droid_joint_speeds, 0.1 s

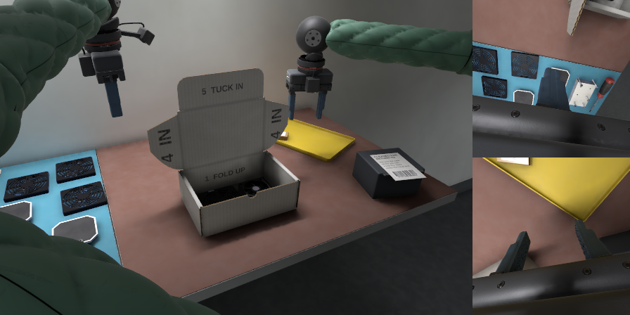R joints 103 22 -94 73 101 -94 72, 923 -38 952, 0 1 -100, -34 -94 0, 67. L joints 119 48 -108 74 107 -98 -66, 892 450 1061, 0 -1 -100, -100 0 0, 0. Torso joints 463. Base. Camera 218 493 1317, 79 -36 -50, -42 -91 0

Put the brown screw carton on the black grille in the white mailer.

[-0.10, -0.47, -0.09, -1.11, 0.00, -0.01, 0.04, 0.39, 0.00, 0.00, 0.00, 0.00, 0.00, 0.00, 0.00, 1.00, 0.001, 0.000, 0.000, 0.00]
